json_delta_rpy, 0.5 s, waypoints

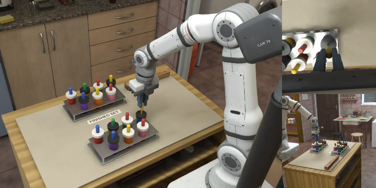R 474 100 1049, 4 0 -100, 5 -100 0, 13. Base. Camera -305 631 1815, 66 -44 -61, -53 -85 5

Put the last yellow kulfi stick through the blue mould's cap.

{"arm": {"position": {"x": 0.4, "y": 0.2, "z": -29.8}, "rotation": {"roll": 0.0, "pitch": -0.1, "yaw": 0.0}, "grip": 0.00}}
